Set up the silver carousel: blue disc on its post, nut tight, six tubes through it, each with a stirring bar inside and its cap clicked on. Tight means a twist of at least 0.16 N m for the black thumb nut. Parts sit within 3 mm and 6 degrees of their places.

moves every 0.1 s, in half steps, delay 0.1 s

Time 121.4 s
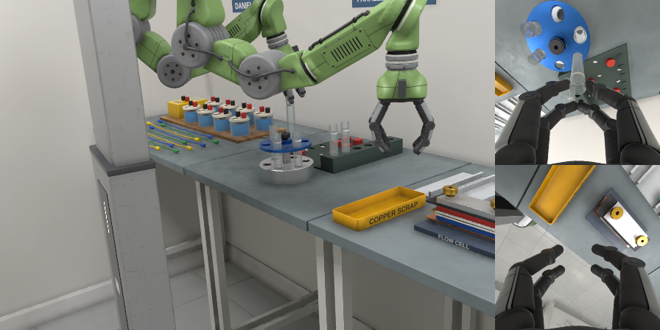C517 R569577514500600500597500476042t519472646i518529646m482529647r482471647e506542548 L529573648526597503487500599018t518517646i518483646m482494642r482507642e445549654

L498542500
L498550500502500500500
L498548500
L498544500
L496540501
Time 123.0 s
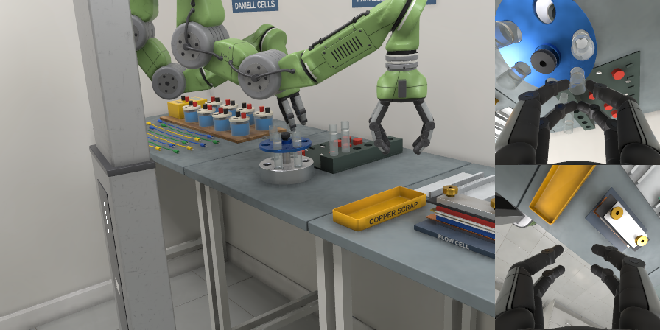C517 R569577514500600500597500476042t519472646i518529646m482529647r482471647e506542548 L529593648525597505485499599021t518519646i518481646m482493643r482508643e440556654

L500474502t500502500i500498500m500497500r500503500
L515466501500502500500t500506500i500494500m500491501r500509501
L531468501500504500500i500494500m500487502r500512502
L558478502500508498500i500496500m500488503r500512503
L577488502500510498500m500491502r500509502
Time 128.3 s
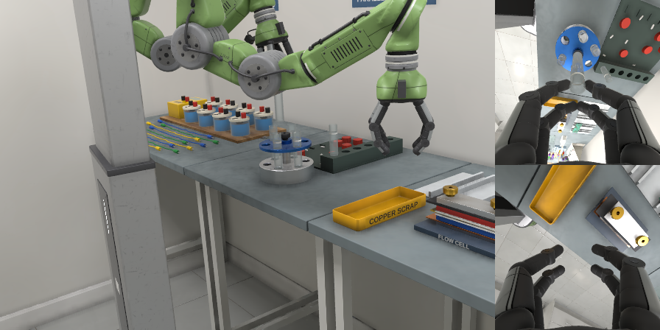C517 R569577514499600500597501476042t519472646i518529646m482529647r482471647e506542548 L515558633519596481573499568018t518517646i518482646m482493642r482506642e438538655

L448552488500528502500
L465546492500522500500
L481536497500514502500
L489526499500508502500
hold
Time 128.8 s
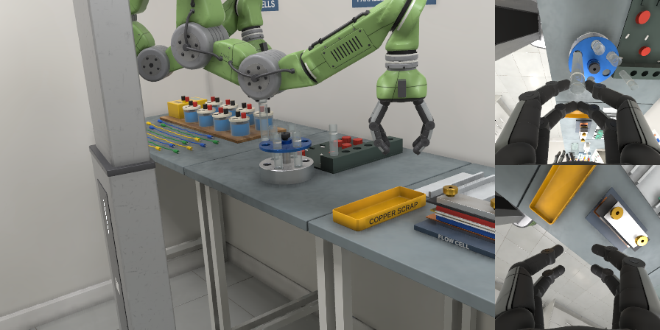C517 R569577514500600500597500476042t519472646i518529646m482529647r482471647e506542548 L507569631514597479584500555018t518517646i518482646m482493642r482506642e431543656

L496504501
hold
hold
hold
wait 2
L502500500
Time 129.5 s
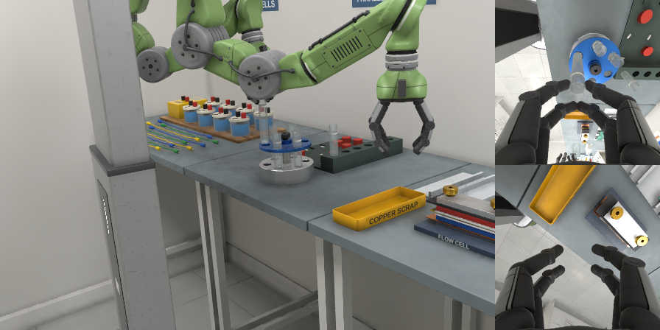C517 R569577514500600500597500476042t519472646i518529646m482529647r482471647e506542548 L507569631514597479584500555018t518517646i518482646m482493642r482506642e430543656

L504502499
L502504500
L498506500
L496512501
L496516501
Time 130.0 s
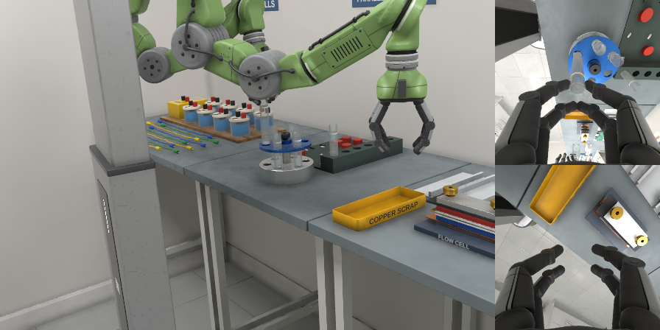C517 R569577514500600500597500476042t519472646i518529646m482529647r482471647e506542548 L508571630514597479584500555018t518517646i518482646m482493642r482506642e431545656

hold
L499502502
hold
hold
L496512501
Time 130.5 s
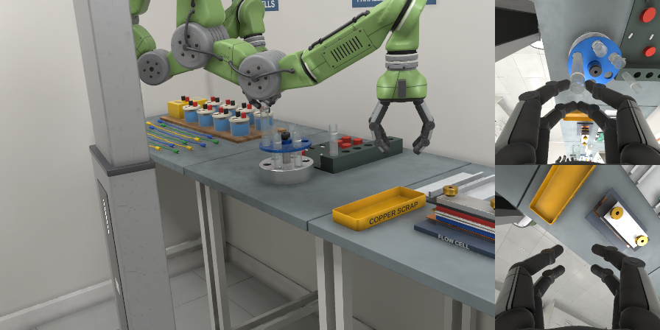C517 R569577514500600500597500476042t519472646i518529646m482529647r482471647e506542548 L508572631514597479584500555018t518517646i518482646m482493642r482506642e431545656

L496528501500500498500
L496542501498500499500
L497550503
L495550503
L497544503
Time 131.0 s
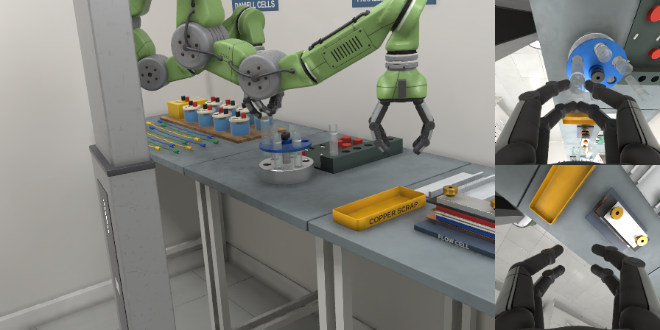C517 R569577514500600500597500476042t519472646i518529646m482529647r482471647e506542548 L508582631514596478584500555018t518517646i518482646m482493642r482506642e428551656

L496540501
L498538500
L498530500
L496522501
L496512501
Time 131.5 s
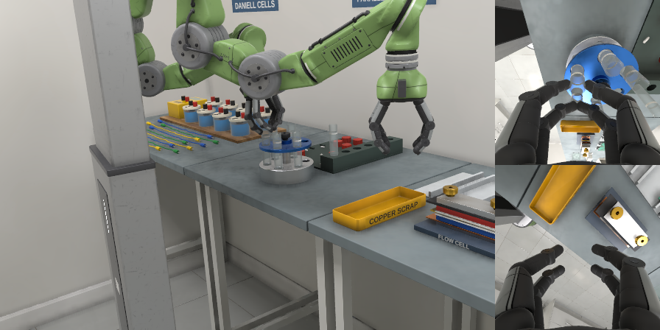C517 R569577514500600500597500476042t519472646i518529646m482529647r482471647e506542548 L508592631514596478584500555018t518517646i518482646m482493642r482506642e426554657

hold
hold
L499500502500498500500t500492497i500511497m500503499r500497499
Lt500497499i500504499m500501500r500499500
L498500500500498498500t500501500i500499500m500499500r500501500
